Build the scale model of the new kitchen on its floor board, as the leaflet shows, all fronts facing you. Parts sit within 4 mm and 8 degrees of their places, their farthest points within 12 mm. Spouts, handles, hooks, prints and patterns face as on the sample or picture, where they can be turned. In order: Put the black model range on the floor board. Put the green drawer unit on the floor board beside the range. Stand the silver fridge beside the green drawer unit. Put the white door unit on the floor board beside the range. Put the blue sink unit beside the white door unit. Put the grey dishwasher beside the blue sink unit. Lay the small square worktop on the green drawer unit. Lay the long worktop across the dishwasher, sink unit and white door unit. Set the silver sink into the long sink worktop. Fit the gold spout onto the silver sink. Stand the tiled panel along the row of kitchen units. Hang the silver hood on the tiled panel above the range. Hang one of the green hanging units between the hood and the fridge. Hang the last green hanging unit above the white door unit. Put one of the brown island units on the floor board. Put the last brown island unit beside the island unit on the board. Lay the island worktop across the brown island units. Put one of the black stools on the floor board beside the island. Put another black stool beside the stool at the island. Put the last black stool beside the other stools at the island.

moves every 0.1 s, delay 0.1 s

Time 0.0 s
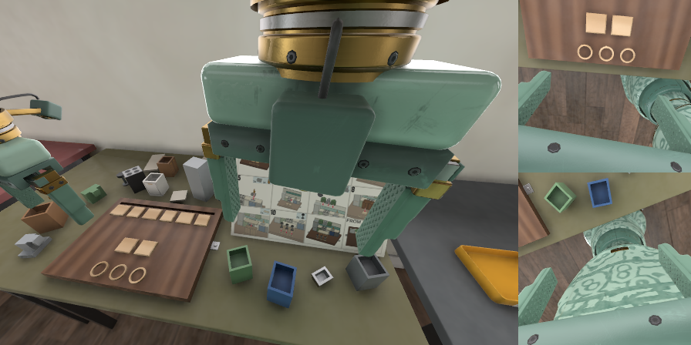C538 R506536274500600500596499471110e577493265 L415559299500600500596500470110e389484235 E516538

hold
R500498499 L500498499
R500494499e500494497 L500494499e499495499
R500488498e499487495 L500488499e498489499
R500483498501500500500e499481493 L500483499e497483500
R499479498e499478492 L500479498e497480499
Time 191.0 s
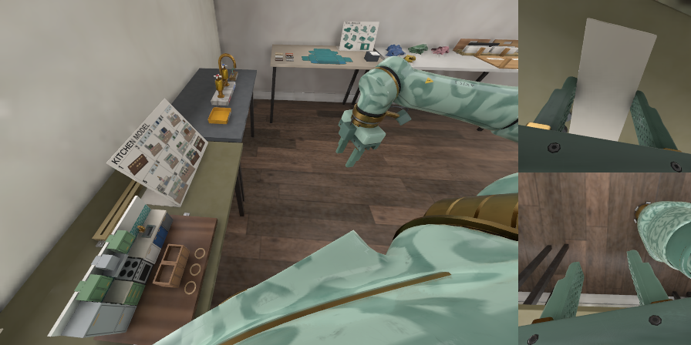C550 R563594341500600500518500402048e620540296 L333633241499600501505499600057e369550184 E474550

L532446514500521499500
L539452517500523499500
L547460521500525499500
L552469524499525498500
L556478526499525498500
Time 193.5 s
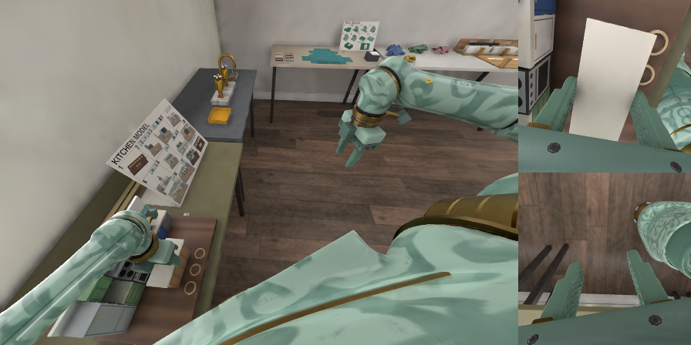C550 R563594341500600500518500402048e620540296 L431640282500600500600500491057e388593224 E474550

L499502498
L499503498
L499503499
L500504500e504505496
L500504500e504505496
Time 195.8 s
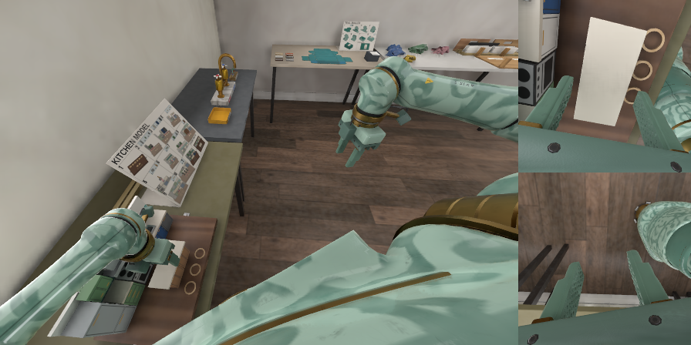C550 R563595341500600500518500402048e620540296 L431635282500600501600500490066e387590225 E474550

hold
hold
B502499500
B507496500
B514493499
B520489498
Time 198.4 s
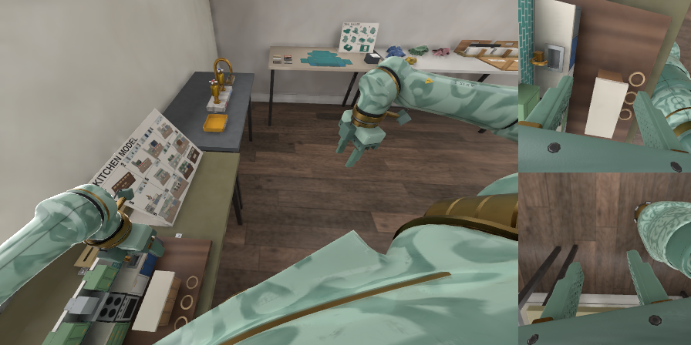C550 R563595341500600500518500402048e620540296 L420612286500600501600500491055e377574230 E474550

L443482521
L439496522
L440508522e503508499
L445524520e510519502
L453538517e515525504
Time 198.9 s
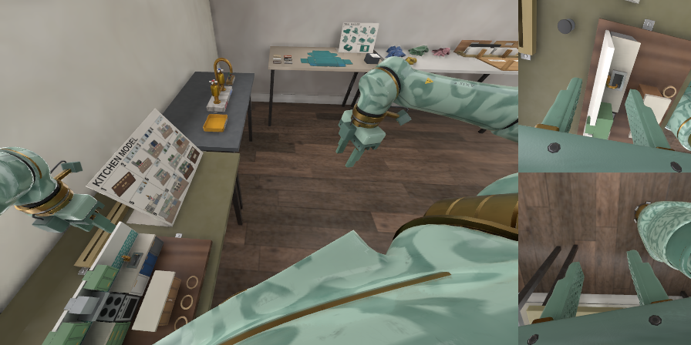C550 R563594341500600500518500402048e620540296 L393610298501600500600499491048e376574229 E474550

L463551512e520529505
L474559508500499501500e522530504
L485562504
L492558502500500502500
L496545500
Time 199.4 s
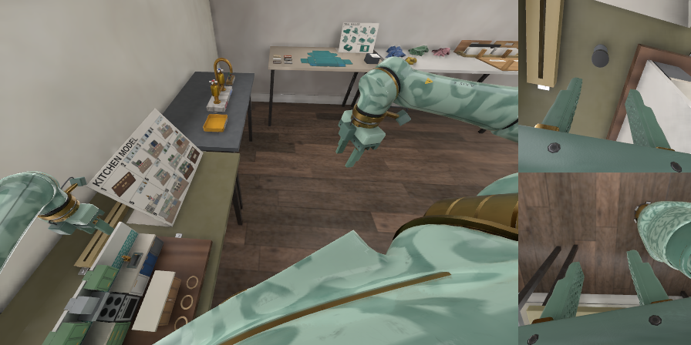C550 R563595341500600500518500402048e620540296 L377640304501600499600499492048e386587232 E474550

L499529499
L501514499
hold
hold
hold
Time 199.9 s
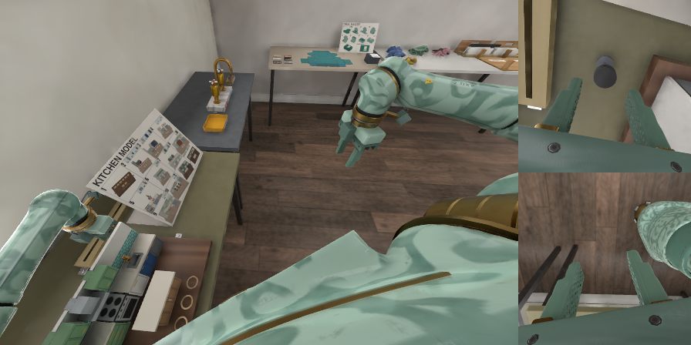C550 R563595341500600500518500402048e620540296 L377648304500600500600500492048e388589232 E474550

L500506502501500500500
L499513504502500500500
L499517504
L500518502
L500514500
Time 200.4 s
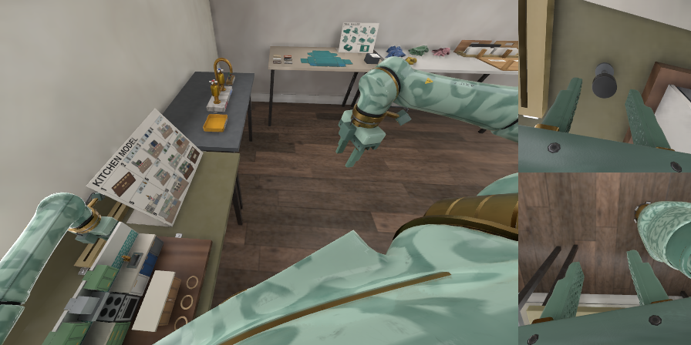C550 R563595341500600500518500402048e620540296 L377654305500600501600500492048e391591234 E474550

L500510499501500500473
hold
L500501500
hold
L500499500
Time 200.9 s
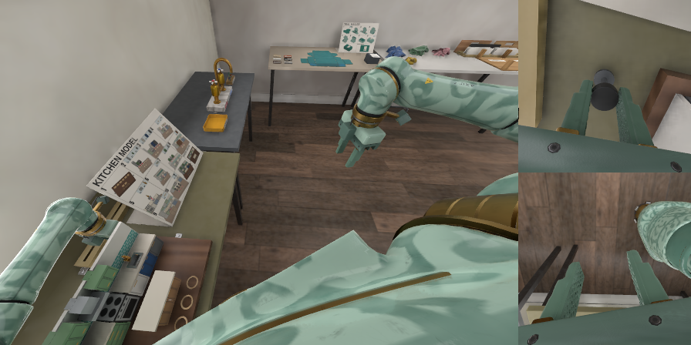C550 R563595341500600500518500402048e620540296 L377657305500600502600500492026e391592234 E474550

L500493500
L500483500
L500467500500499500500
L500453499500497500500
L500444497500492500500
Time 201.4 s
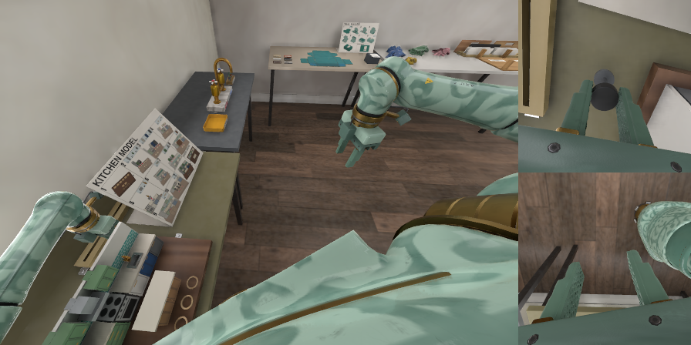C550 R563595341500600500518500402048e620540296 L377642305499600503600501495026e388589232 E474550

L502440494500489500500
L503439488501486500500
L505440481501484499500
L509447473501484499500
L515455468501485499500
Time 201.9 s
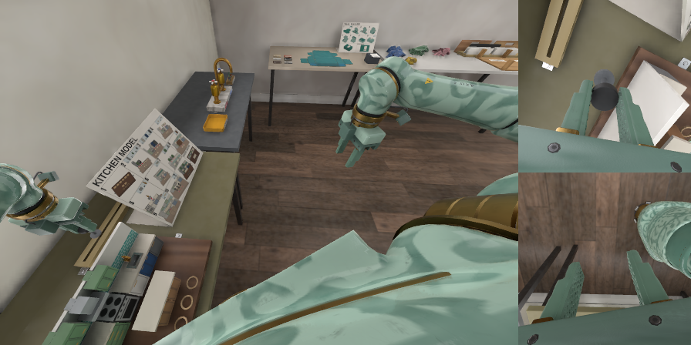C550 R563595341500600500518500402048e620540296 L379614297498600505598501519026e376576224 E474550

L525466470500486499500
L534474478500487499500
L541480490500489500500
L544484500500491500500e498490516
L536489504500493499500e501495519
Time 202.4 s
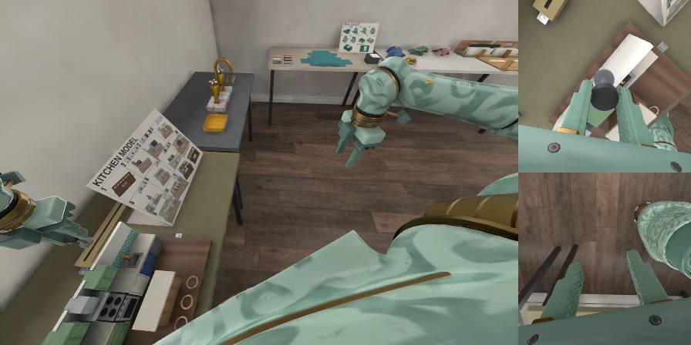C550 R563595341500600500518500402048e620540296 L396601288496600506592501539026e370566220 E474550

L525494504500496499500
L512497502
L504499500
hold
hold
B500500501
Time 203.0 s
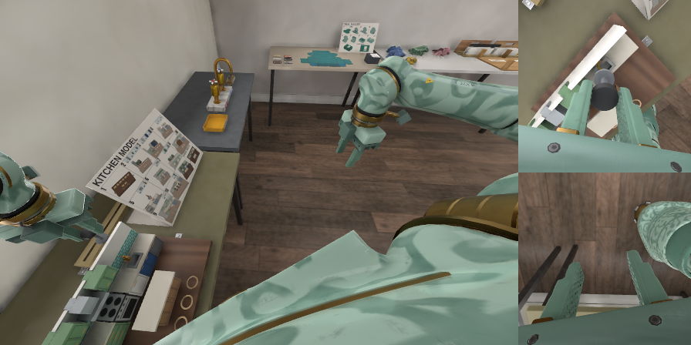C550 R563594341500600500518500402048e620540296 L403599288497600506591500542026e371565224 E474550

B499496508
B499490520
B498483535
B497477549
B496472560
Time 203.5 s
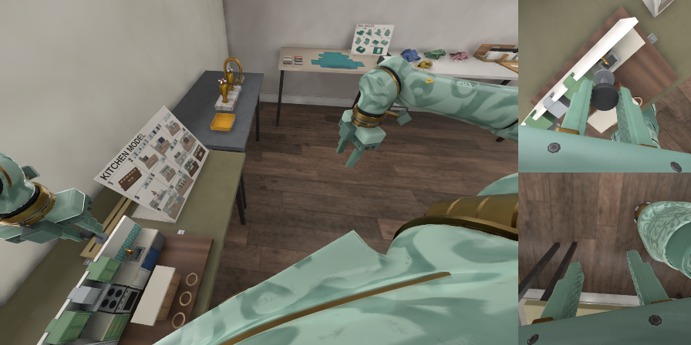C550 R563594341500600500518500402048e621540296 L403599288497600506591500542026e371565224 E474550

B496468568
B497466573
B497465574
B497466572
B496468567
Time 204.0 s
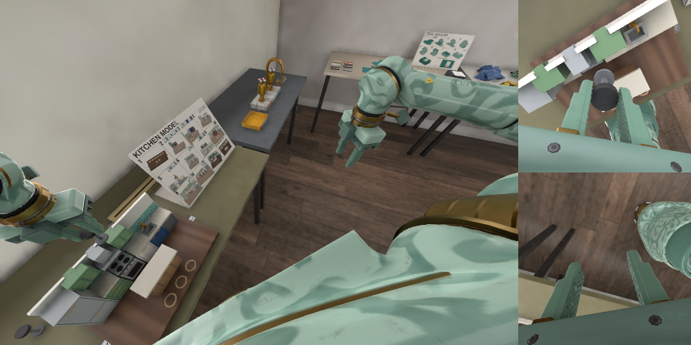C550 R563594341500600500518500402048e620540293 L403599288497600506591500542026e369565227 E474550

B497472559
B497477548
B498483536
B499491521
hold
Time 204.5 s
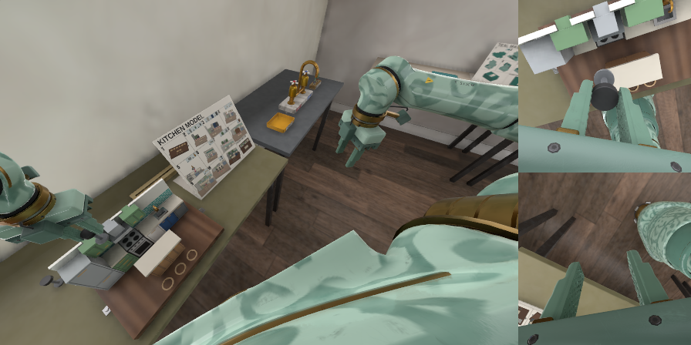C550 R562595341500600500518500402048e620540296 L403599288497600506591500542026e370565224 E474550

hold
hold
hold
hold
hold
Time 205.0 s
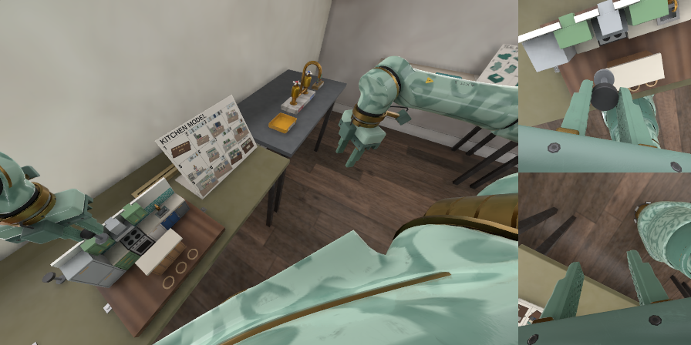C550 R563594341500600500518500402048e620540296 L403599288497600506591500542026e371565224 E474550

hold
L505505496500498500500
L512512492500496500500
L523523485501491501500
L533532479501486501500
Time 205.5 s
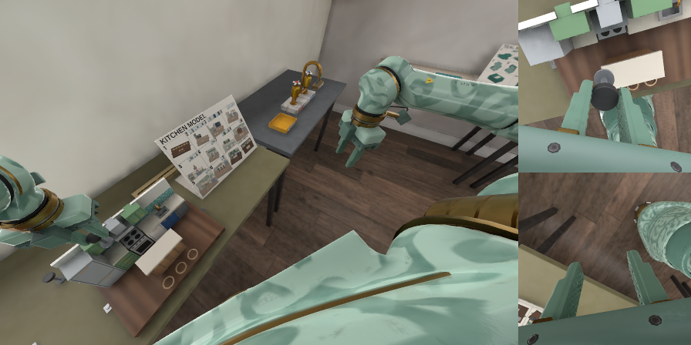C550 R563594341500600500518500402048e620540296 L408604285496600506587501549026e371567223 E474550

L539539474502481501500e510524494
L539543474502478501500e513529494
L535548477502478501500e517533493
L528552481501480501500e520535490
L518556487501485501500
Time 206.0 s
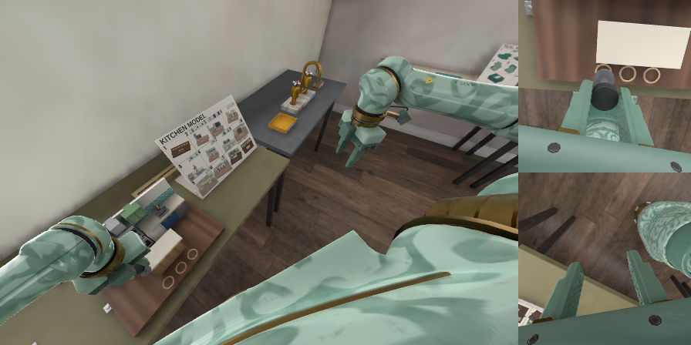C550 R563594341500600500518500402048e620540296 L427632272492599506561500579026e379583219 E474550

L508554493501491501500
L502541497
L500526499
L499512500
hold
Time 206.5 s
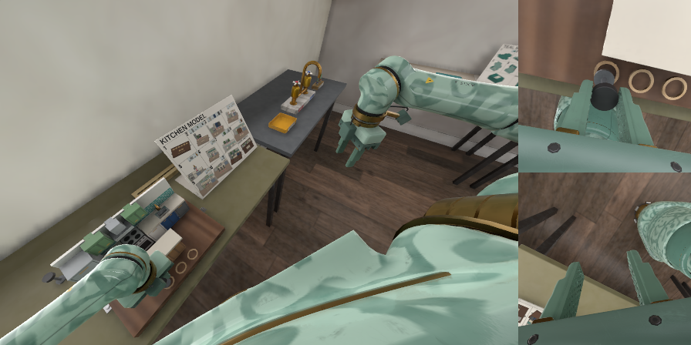C550 R563594341500600500518500402048e620540296 L429648271491599506557500582026e385592214 E474550

hold
hold
L499500502501500500500
L499501503502500499500
L499502502
L499503500
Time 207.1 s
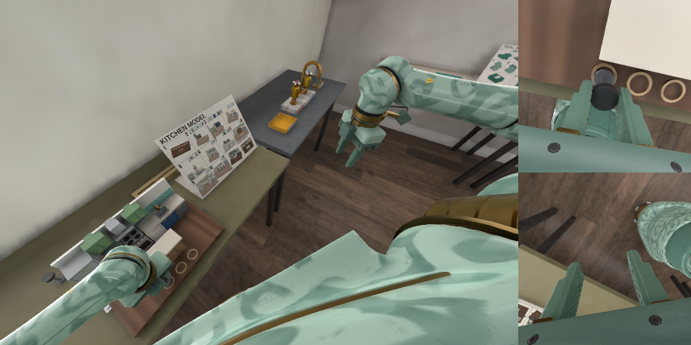C550 R563594341500600500518500402048e620540296 L428648272492599508557498582026e385592213 E474550

L500503500
L500503500
L501503499
L502502498
L501502499499500498500
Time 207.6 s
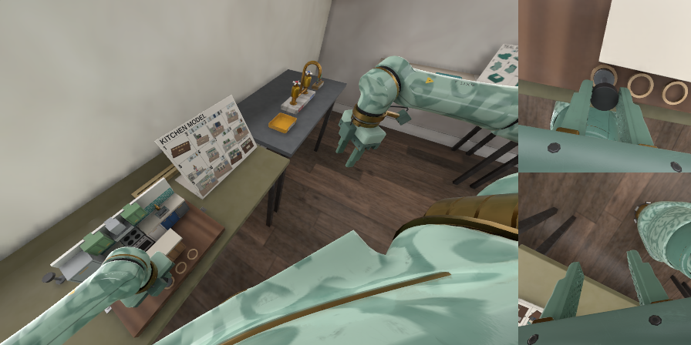C550 R563594341500600500518500402048e620540296 L428650272492599508557498582026e386592212 E474550

L499502501497500495500
L497502502496500494500
L497502502496500494500
L498501501498500496500
hold
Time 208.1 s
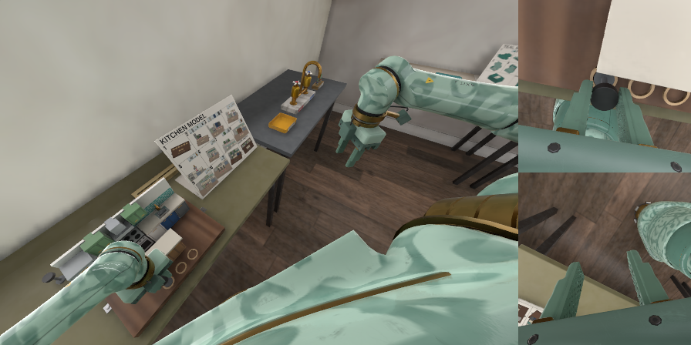C550 R563594341500600500518500402048e620540296 L428651273501600502557498582026e384591213 E474550

L500500499500500500500
hold
L500500500500500500510
L500500500500500500509
hold
hold
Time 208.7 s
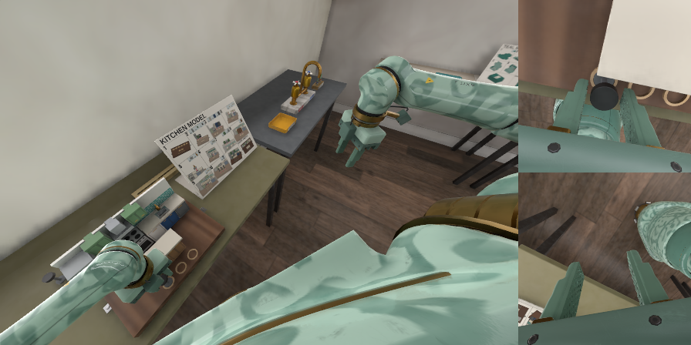C550 R563594341500600500518500402048e620540296 L427651272501600502557498582035e384591213 E474550

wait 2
L500498500
L500490500
L498479499500499500500
L491466495500497500500
L482458490500494500500
